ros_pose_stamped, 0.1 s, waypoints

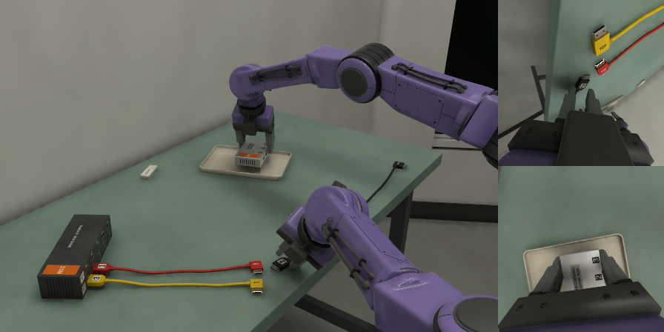R 407 -805 41, -15 -35 -93, -92 39 0, 65. L 416 -330 30, 18 -62 -76, 68 -48 55, 22. Camera 604 476 601, -12 -89 -43, -99 14 0
right_pose: {position: {x: 0.4074, y: -0.8046, z: 0.0414}, orientation: {x: 0.544, y: -0.817, z: 0.106, w: 0.159}}
right_gripper: {position: 0.0646}
left_pose: {position: {x: 0.4158, y: -0.3300, z: 0.0300}, orientation: {x: 0.858, y: 0.380, z: -0.046, w: 0.342}}
left_gripper: {position: 0.0218}

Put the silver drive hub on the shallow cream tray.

right_pose: {position: {x: 0.4078, y: -0.8035, z: 0.0260}, orientation: {x: 0.550, y: -0.813, z: 0.107, w: 0.157}}
right_gripper: {position: 0.0545}
left_pose: {position: {x: 0.4116, y: -0.3158, z: 0.0497}, orientation: {x: 0.858, y: 0.380, z: -0.047, w: 0.343}}
